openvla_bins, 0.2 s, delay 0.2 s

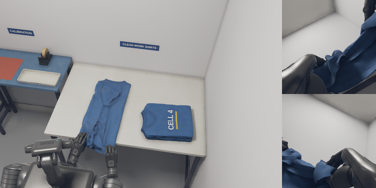R -219 360 1838, -15 -58 80, 1 -81 -59, 0, tips 18 43 122, 23 59 126, 4 57 125, -13 52 122, -28 54 109. L -378 311 1922, 39 -58 72, -10 74 66, 72, tips 15 -8 124, 21 -100 126, 4 -89 125, -13 -90 122, -27 -94 108. Base. Camera 2444, 4 -65 -76

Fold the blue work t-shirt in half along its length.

128 128 128 128 128 128 0 128 128 128 128 128 128 128 128 128 128 128 128 128 128 128 127 130 122 129 130 129 51 128 124 126 128 133 127 128 133 128 128 134 128 128 128 128 128 128 128
